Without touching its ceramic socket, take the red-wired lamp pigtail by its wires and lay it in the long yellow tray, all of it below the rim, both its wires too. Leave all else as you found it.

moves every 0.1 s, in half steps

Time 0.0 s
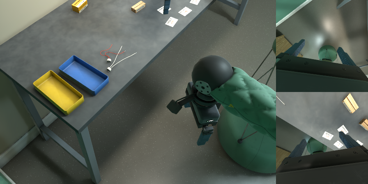C556 R528699496500600500479500598110e580660610 L543678340500600500479500598110e651642275

R502498500 L502498500
L491500516500504500500
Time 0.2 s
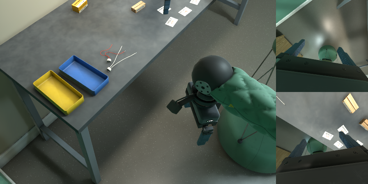C556 R528699496500600500479500598110e580660610 L543678340500600500479500598110e651642275

L474506543500512500496
L457510570500520500500
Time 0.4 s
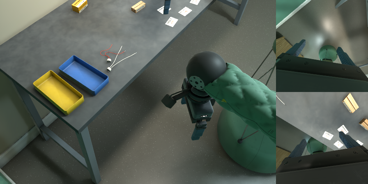C556 R528699496500600500479500598110e580660610 L539680345500600500485500599106e647642277

L446512587500522500491e412490550
R502498502 L442514595500524500500e407490558
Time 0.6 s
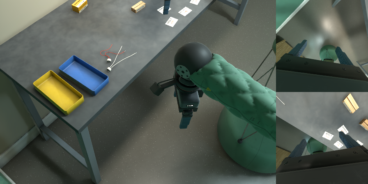C556 R527699496500600500479500598110e580660610 L533681354501600500493500600097e638641282

L442514595500526502492e407494562
L442516593500526502500e409500564
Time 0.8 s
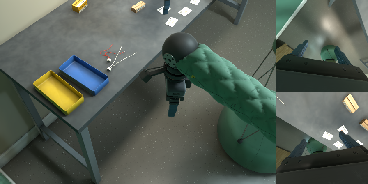C556 R528699496500600500479500598110e580660610 L526683364500600500502500600089e630640287

L442516591500526502492e409502568
R502496498 L442520591500524500500e411506572
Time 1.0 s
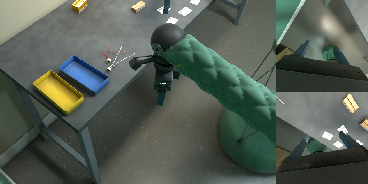C556 R528699496500600500479500598110e580660610 L520685373501600500512500599081e621639294

L444518589500524502491e415510574
L442520591500524502500e417514576
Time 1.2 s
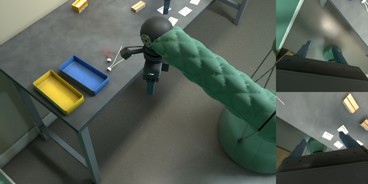C556 R527699496500600500479500598110e580660610 L513688383500600500520500598072e613639301

L444520589502524502492e422516578
L444522591502526500500e422516584
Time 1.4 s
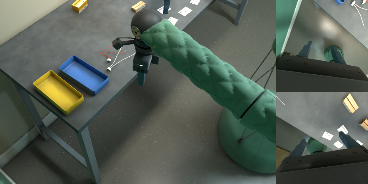C556 R528699496500600500479500598110e580660610 L507690392500600500529500596064e605640308

L444524587500526500492e424522588
L444522587500524502500e428522589
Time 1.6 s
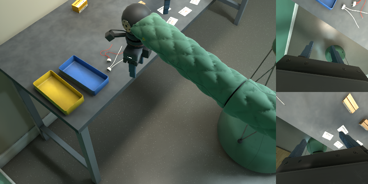C556 R528699496500600500479500598110e580660610 L500693401501600500538500592056e598641316

L444524587500524502491e430528593
L446526587500524502500e436526595
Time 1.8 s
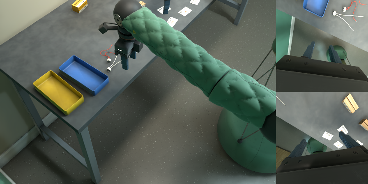C556 R527699496500600500479500598110e580660610 L494696410501600500546500589047e591643325

L446528587500526502500e439528599
L444532587500526502500e441530605
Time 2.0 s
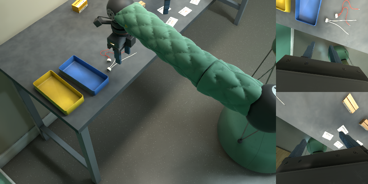C556 R528699496500600500479500598110e580660610 L488699420501600500554500584047e585645334

L444534587500526502500
L446538585500524502500
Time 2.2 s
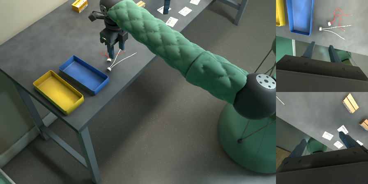C556 R528699496500600500479500598110e580660610 L481703429501600500562500579047e579647344

L448542583502524502497
L451544574502524502500e459542608
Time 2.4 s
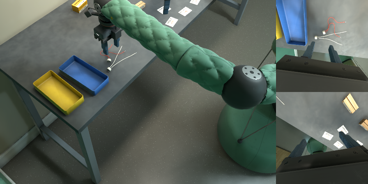C556 R527699496500600500479500598110e579660609 L475708437501600500568499573044e575651354

L457548568500522502500
L466544554500520502500
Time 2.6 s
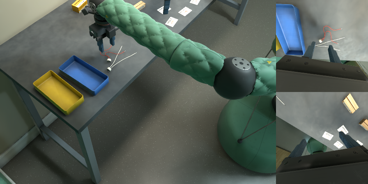C556 R527699496500600500479500598110e579660609 L471713444501600500574500567044e571654363

L478542537500516502500
L487528519
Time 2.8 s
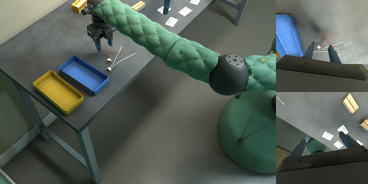C556 R527699496500600500479500598110e579660609 L468718448501600500577500563044e570658369

L496510506500502502500
hold
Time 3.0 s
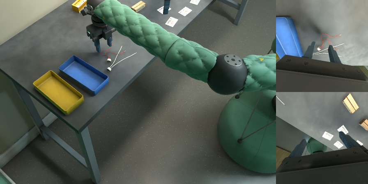C556 R528699496500600500479500598110e579660609 L468719448500600500577500563044e569659370

hold
hold
hold
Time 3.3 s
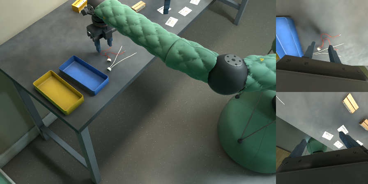C556 R528699496500600500479500598110e579660609 L468718448500600500577500563044e569659370

R502496500
L504494496
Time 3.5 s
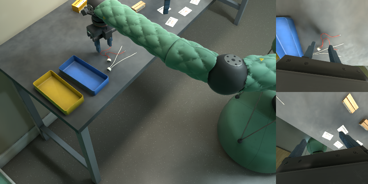C556 R528699496500600500479500598110e579660610 L468719448500600500577500563044e569659370

hold
hold
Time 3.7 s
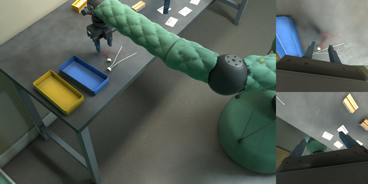C556 R528699496500600500479500598110e580660610 L468718448500600500577500563044e569659370

hold
L506518498500502500479
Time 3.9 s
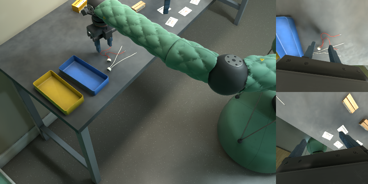C556 R528699496500600500479500598110e579660610 L468718448500600500577500563044e569659370

L510540496
L508550496e495536512
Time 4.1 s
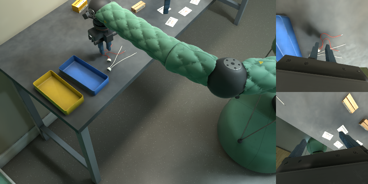C556 R528699496500600500479500598110e579660610 L469724447500600500578500563023e569661369

L504542496e493530518
L504532498e493526520
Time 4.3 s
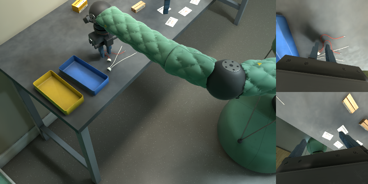C556 R527699496500600500479500598110e580660610 L469728447500600500578500563023e569663369

L504524500
L504510500
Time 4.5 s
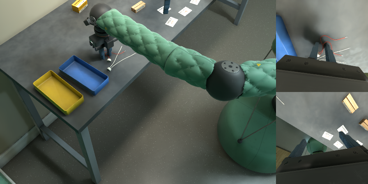C556 R528699496500600500479500598110e580660610 L469731447500600500578500563023e569664368

hold
L502498498500500500477
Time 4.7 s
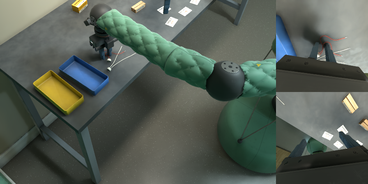C556 R528699496500600500479500598110e580660610 L469731447500600500578500563023e569664368

hold
R502498498
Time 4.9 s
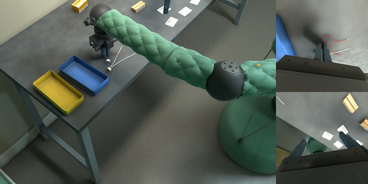C556 R528699496500600500479500598110e580660610 L469731447500600500578500563001e569664369

hold
hold
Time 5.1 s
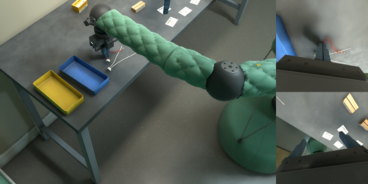C556 R528699496500600500479500598110e579660609 L469731447500600500578500563001e569664369

hold
hold
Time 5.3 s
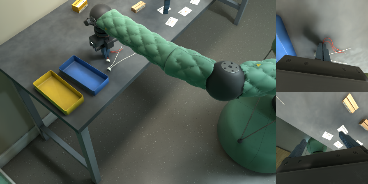C556 R528699496500600500479500598110e579660609 L469731447500600500578500563001e569664369

hold
L500474498
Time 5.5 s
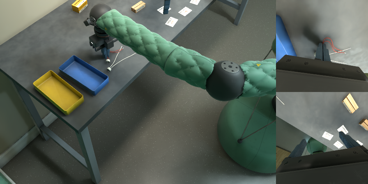C556 R528699496500600500479500598110e579660609 L469731447500600500578500563001e569664369

L494450496
L490426494
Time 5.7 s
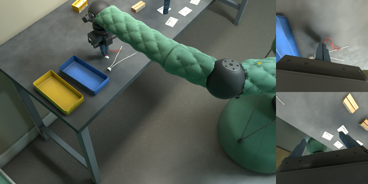C556 R527699496500600500479500598110e579660610 L468725447500600500578500563001e569663369

L490418494e500472532
L490416494
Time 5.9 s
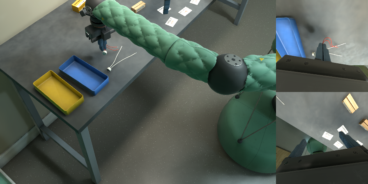C556 R528699496500600500479500598110e580660610 L466716447500600500578500563001e569659370

L492428494
L496458494
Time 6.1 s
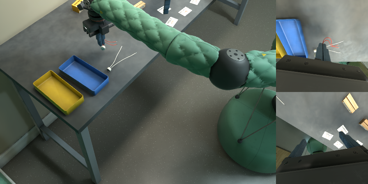C556 R528699496500600500479500598110e580660610 L465710446500600500578500563001e569655372

hold
L502498498
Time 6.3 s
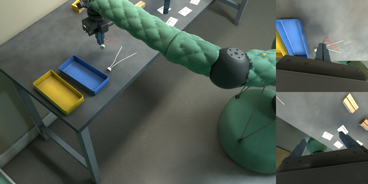C556 R528699496500600500479500598110e579660610 L465709446500600500578500563001e569654372

hold
hold
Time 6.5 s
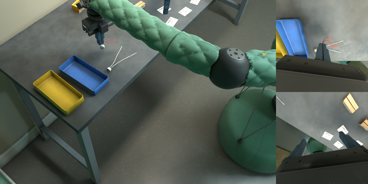C556 R527699496500600500479500598110e579660610 L465709446500600500578500563001e569654372

hold
L504496500
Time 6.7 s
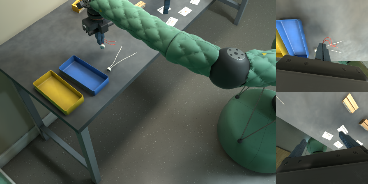C556 R528699496500600500479500598110e579660610 L465709446500600500578500563001e569654372

L504496500
hold
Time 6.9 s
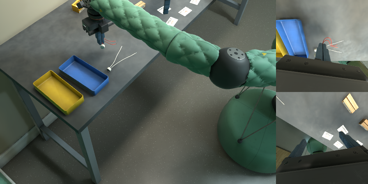C556 R528699496500600500479500598110e580660610 L465709446500600500578500563001e569654372

hold
hold
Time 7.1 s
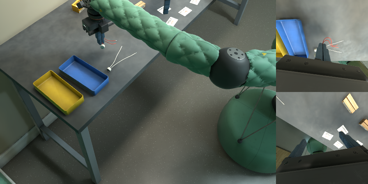C556 R528699496500600500479500598110e579660610 L465709446500600500578500563001e569654372

hold
L493488480500484502500
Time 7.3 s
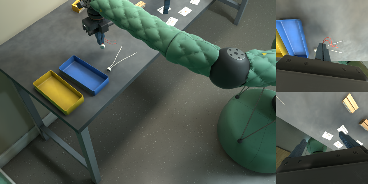C556 R528699496500600500479500598110e579660610 L465709446500600500577500563001e569654372

L482480461500470504500
L476476449502464506500
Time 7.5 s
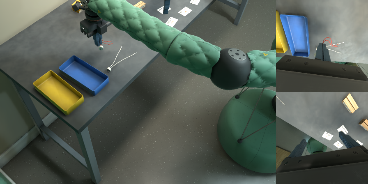C556 R528699496500600500479500598110e579660609 L463707441499600500569501573001e570654371

L476480449502462506500
L476482451500462504500e499502514
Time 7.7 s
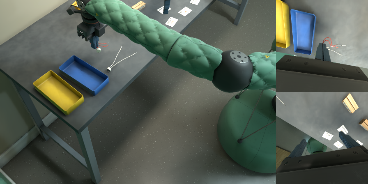C556 R528699496500600500479500598110e579660610 L460705436497600500558502582001e570653368

L476482451500464504500e497502516
L474482451500464506500e497502516
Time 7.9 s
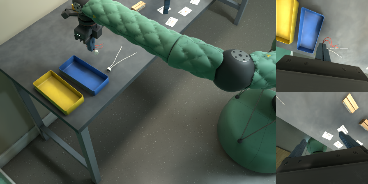C556 R528699496500600500479500598110e580660610 L457704431495600500547502588001e571652368

L475488447502462506500
L475490447502462506500
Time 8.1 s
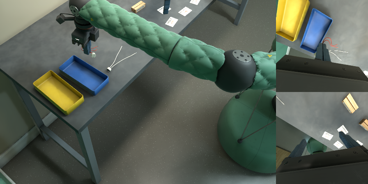C556 R528699496500600500479500598110e580660610 L454703426493600500534502594001e571651367

L475492447502464506500
L474492449502464506500
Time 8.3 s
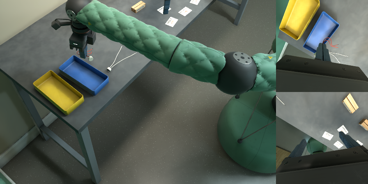C556 R528699496500600500479500598110e580660610 L451702420491600499521502598001e571651365

L474496449504462504500
L476498449504462504500
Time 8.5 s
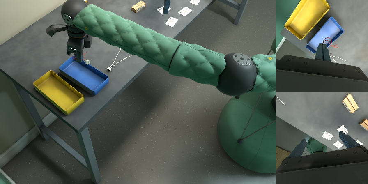C556 R528699496500600500479500598110e580660610 L448702415490600500507501600001e571652365

L475500447504464506500
L475500447504464506500e489518527
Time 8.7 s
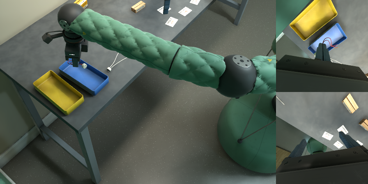C556 R528699496500600500479500598110e580660610 L446703409489599500494499600001e571653364

L475502447504464506500e487518531
L476504451504464506500e488522535
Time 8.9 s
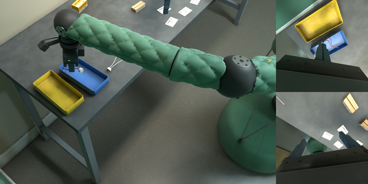C556 R528699496500600500479500598110e580660610 L443703404487599500481498598001e571653364

L478508449504464506500e486528535
L478510451504464506500e486530537
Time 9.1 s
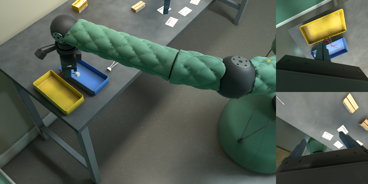C556 R528699496500600500479500598110e580660610 L440705399485599499468496595001e571654364

L478512451504462506500e486530541
L480512453506464504500
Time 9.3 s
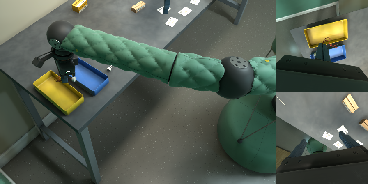C556 R528699496500600500479500598110e580660610 L437706394484599499455494589001e571655365

L484514459506470504500
L493506474502482504500
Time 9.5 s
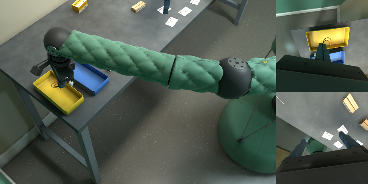C556 R528699496500600500479500598110e580660610 L435708390483599500447491584001e570657366

hold
hold
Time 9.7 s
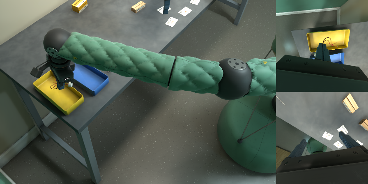C556 R528699496500600500479500598110e580660610 L435708389482598499446491584001e570657365

L506496500
hold
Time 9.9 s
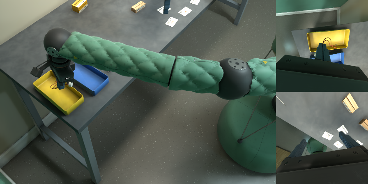C556 R528699496500600500479500598110e580660610 L435708390482598499446491584001e570657365

hold
hold
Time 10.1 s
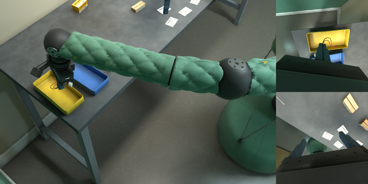C556 R527699496500600500479500598110e580660610 L435708390482598499446491584001e570657365

hold
hold
